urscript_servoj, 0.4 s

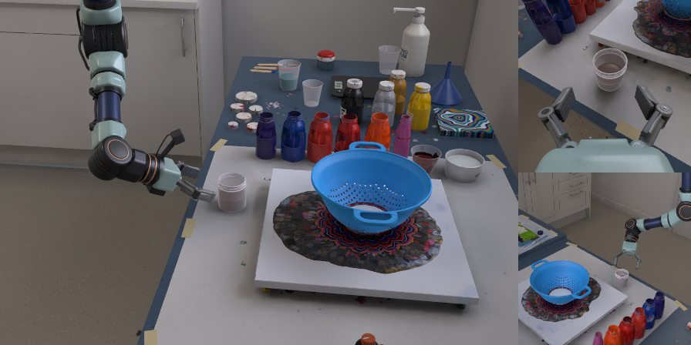R joints 34 -20 83 57 -88 60, 206 95 65, 29 81 -50, 94 -34 0, 96. Torso joints 536. Base. Camera 1102 -606 795, -61 59 -52, 69 72 1
servoj([0.5963, -0.3508, 1.4526, 0.9920, -1.5361, 1.0471])
rq_move(0)
set_torso([0.536])
set_base([0.000, 0.000, 0.0000])

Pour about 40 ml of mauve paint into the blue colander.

servoj([0.3155, -0.3017, 1.3361, 1.1166, -1.2896, 1.1123])
rq_move(27)
set_base([0.000, 0.000, 0.0001])
